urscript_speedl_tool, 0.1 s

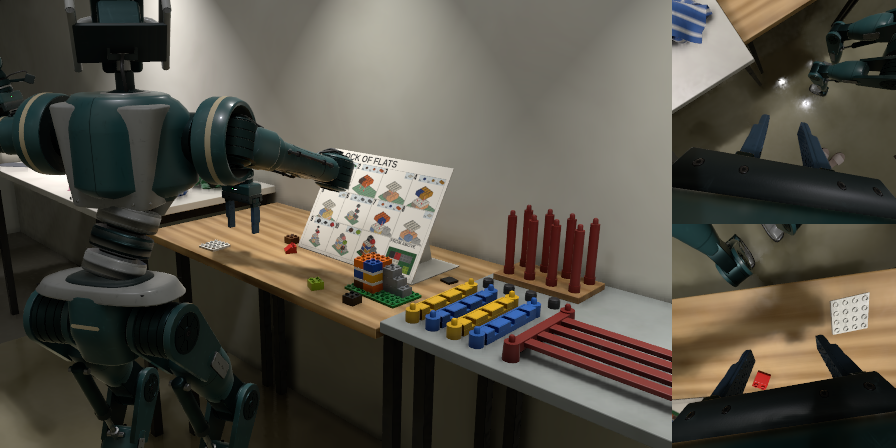R -255 500 1721, 0 100 -1, -76 1 65, 85. L -845 263 1778, 34 94 -1, -4 1 -100, 40. Base. Camera 584, 0 28 96, 100 1 0

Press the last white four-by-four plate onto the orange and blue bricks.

speedl(in_tool([0.019, 0.237, 0.035, 0.00, 0.00, 0.00]), a=5) # right
rq_move(57) # right
speedl(in_tool([0.000, 0.000, 0.000, 0.00, 0.00, 0.00]), a=5) # left
rq_move(161) # left
set_base([0.000, 0.000, 0.00])
